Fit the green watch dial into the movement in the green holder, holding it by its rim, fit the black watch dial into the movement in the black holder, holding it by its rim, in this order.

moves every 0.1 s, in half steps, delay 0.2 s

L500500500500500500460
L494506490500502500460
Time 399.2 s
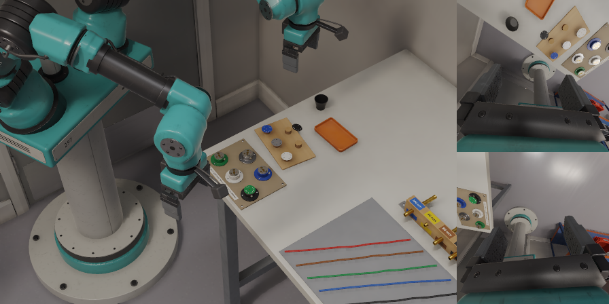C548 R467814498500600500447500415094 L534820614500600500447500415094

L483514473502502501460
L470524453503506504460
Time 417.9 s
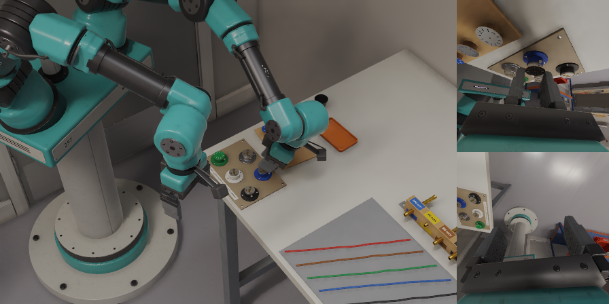C548 R467814498500600500447500415094 L509863560455588514468498405028

L477506449497518496500
L485504468496510498500
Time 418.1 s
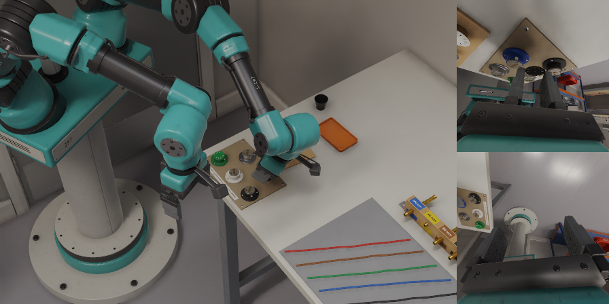C548 R467814498500600500447500415094 L505864552460590517457498410028

L490500481
L496500491
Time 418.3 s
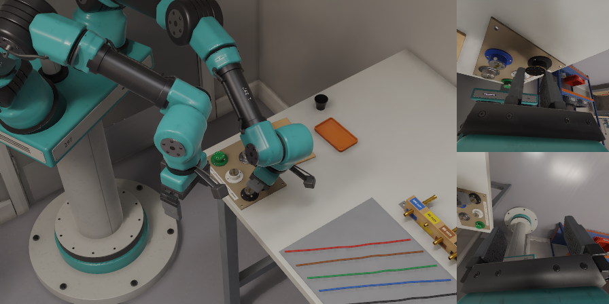C548 R467814498500600500447500415094 L503864548461590519452498412028

hold
hold
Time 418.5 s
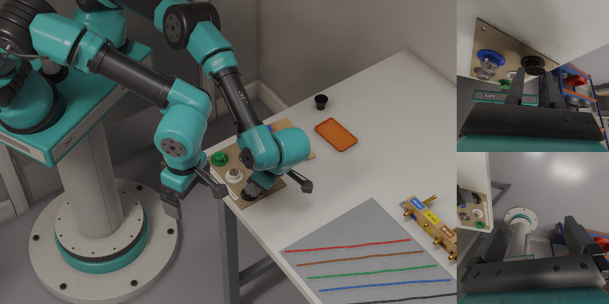C548 R467814498500600500447500415094 L502864545462591518451497413028

hold
L485504512
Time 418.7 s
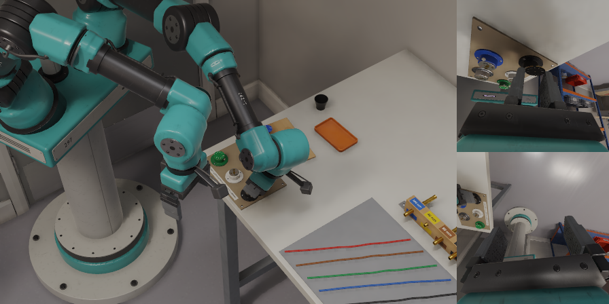C548 R467814498500600500447500415094 L502864545462591518451497413028

L470508523
L471508521
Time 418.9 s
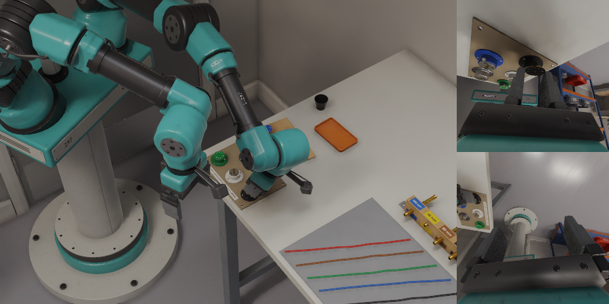C548 R467814498500600500447500415094 L501865546462591518451497413028

L481508515
L491508509
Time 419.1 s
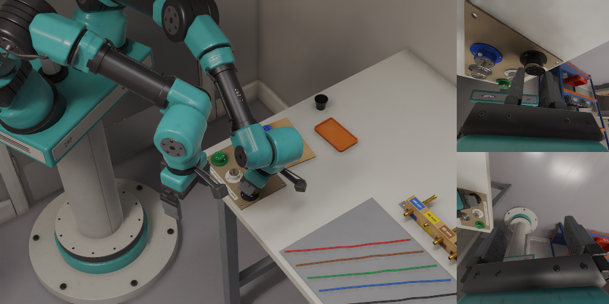C548 R467814498500600500447500415094 L497866548462591518451497413028

L498506504
hold
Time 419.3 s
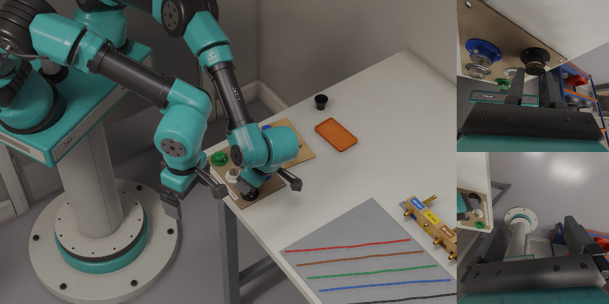C548 R467814498500600500447500415094 L496866549462591518451497413028

hold
hold
